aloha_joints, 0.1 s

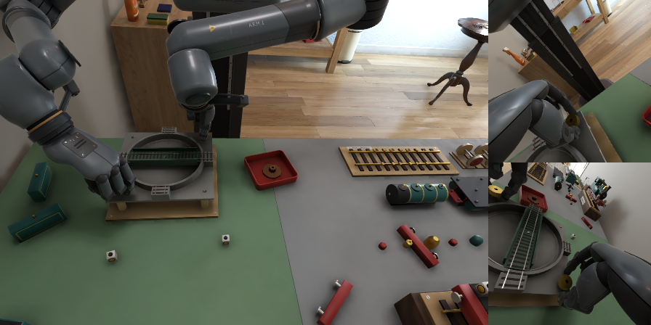R joints 13 56 -18 106 78 -65 -36, 537 -271 78, 1 -1 -100, 50 86 0, 18, tips 17 22 123, 26 70 125, 6 44 75, -13 41 66. L joints 78 18 -84 88 115 -85 -104, 374 -85 78, 0 -1 -100, 100 -7 0, 8, tips 16 -29 123, 25 -62 125, 6 -44 64, -13 -42 56. Torso joints 688. Base. Camera 903 -113 510, -68 18 -71, 17 98 9
[1.356, 0.318, -1.460, 1.539, 2.013, -1.483, -1.812, 0.09, 0.016, -0.029, 0.123, 0.025, -0.062, 0.125, 0.006, -0.044, 0.064, -0.013, -0.042, 0.056, 0.232, 0.978, -0.319, 1.853, 1.361, -1.134, -0.628, 0.19, 0.017, 0.022, 0.123, 0.026, 0.070, 0.125, 0.006, 0.044, 0.075, -0.013, 0.041, 0.066, 0.688, 0.000, 0.000, 0.000]

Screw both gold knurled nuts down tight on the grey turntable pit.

[1.412, 0.192, -1.500, 1.474, 1.959, -1.674, -2.123, 0.00, 0.018, -0.043, 0.119, 0.024, -0.048, 0.119, 0.006, -0.044, 0.064, -0.013, -0.042, 0.056, 0.403, 0.950, -0.378, 1.666, 1.596, -1.365, -1.084, 0.13, 0.017, 0.026, 0.123, 0.026, 0.066, 0.125, 0.006, 0.044, 0.075, -0.013, 0.041, 0.066, 0.687, 0.000, 0.000, 0.000]
